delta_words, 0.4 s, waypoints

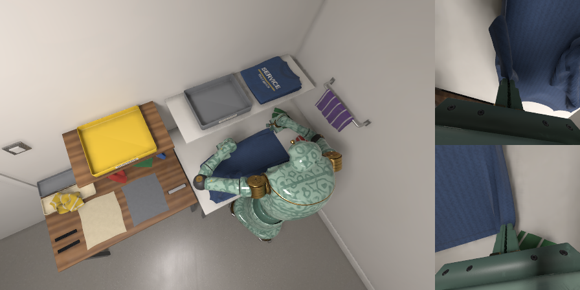R 544 1563 822, -8 99 15, -45 -17 88, 2. L 120 1486 557, -25 97 3, 42 13 -90, 3. Base. Camera 2344, 7 92 39, 100 -7 0

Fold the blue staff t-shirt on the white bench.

R right 1 up 2 near 3 tipaway 0 close 2 L right 1 up 2 near 3 tipaway 0 close 2 B422489500
